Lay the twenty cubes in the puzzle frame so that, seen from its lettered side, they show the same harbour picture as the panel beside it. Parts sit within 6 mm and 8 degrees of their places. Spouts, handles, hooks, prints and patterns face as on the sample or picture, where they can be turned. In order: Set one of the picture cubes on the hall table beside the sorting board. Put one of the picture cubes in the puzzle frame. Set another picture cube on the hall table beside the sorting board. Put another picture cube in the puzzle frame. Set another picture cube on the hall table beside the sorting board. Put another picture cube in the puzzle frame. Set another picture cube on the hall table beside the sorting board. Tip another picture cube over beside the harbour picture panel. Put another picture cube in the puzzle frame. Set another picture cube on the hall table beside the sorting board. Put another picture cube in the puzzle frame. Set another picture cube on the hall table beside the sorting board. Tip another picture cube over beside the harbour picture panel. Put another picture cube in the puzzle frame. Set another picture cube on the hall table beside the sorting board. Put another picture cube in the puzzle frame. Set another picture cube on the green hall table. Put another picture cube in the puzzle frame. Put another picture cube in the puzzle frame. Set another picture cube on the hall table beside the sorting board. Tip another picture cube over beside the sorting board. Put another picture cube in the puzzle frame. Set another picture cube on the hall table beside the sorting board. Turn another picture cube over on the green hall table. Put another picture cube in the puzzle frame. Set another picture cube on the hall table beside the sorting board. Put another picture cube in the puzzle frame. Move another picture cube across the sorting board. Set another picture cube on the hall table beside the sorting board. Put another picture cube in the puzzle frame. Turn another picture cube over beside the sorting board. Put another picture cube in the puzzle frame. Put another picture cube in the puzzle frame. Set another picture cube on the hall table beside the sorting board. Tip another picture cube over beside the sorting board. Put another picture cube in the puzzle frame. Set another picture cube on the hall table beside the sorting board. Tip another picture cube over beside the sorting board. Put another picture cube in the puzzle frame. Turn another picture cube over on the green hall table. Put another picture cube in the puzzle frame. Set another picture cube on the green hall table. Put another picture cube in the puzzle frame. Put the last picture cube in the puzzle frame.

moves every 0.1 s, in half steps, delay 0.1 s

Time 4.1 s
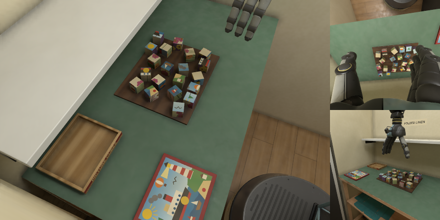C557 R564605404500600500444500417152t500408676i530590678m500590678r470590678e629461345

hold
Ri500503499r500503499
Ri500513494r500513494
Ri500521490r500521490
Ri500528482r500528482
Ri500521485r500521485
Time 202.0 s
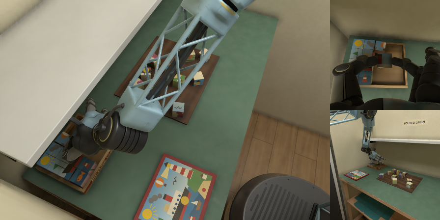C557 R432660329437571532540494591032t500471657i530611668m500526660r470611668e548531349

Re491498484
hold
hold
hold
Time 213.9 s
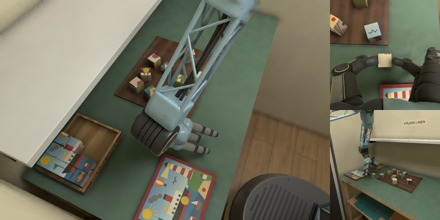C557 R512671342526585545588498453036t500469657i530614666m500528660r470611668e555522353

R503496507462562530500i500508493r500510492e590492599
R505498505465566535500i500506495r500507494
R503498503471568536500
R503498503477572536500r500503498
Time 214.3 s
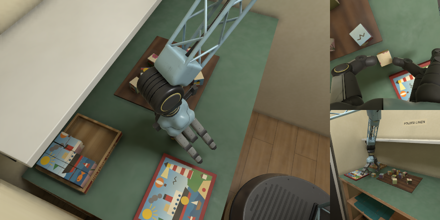C557 R512670343520597514562498421037t500468657i530622659m500529660r470622660e570520370

R504498499483574531500e560472532
R504500499491578521500r500501499
R501500496495580511500
R499500496497576503500e493474478
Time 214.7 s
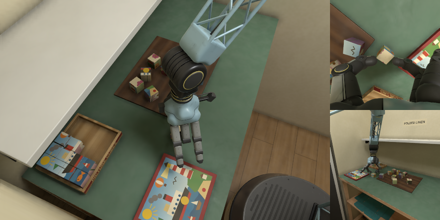C557 R513670342502600497516497401037t500468657i530624657m500529660r470624657e581514376

R501500496498570501500
R502500499498556501500
R500500498500538500500
R500500498500518500500
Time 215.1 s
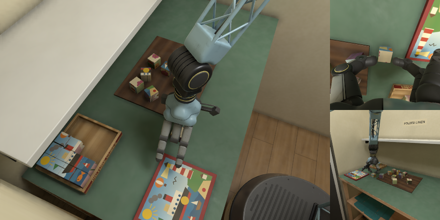C557 R512670342498600496467496406037t500468657i530624657m500529660r470624657e579509371

R501500502500506500500
hold
R500498500
hold
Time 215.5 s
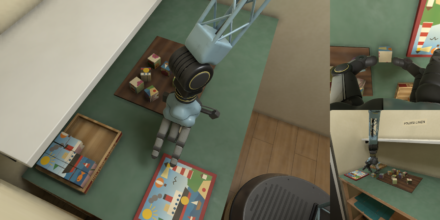C557 R513670342498600496459496409037t500468657i530624657m500529660r470624657e578507369

hold
hold
R499510496500498500500
R499518494500496500500
R499524496
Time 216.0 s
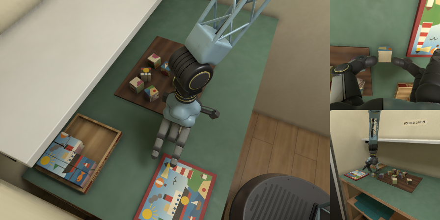C557 R513671342498600496460496409037t500468657i530624657m500529660r470624657e578508369

R500520500t500502500m500499500
R502516500t500505500m500495500
hold
R500504500t500501500m500499500
